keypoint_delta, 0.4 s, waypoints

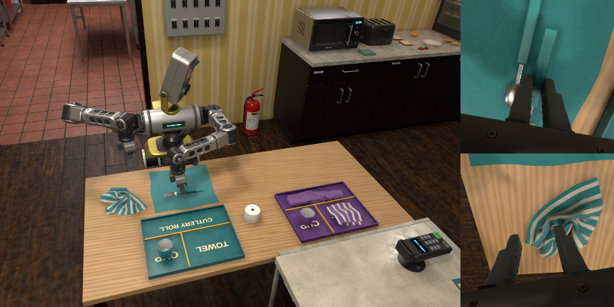R -412 996 1298, -1 100 0, 44 0 -90, 40. L -178 1137 1268, 10 99 3, 29 0 -96, 13. Base. Camera 1178, 2 58 81, 100 -4 0

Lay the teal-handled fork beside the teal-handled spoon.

L500514501497501503500501495
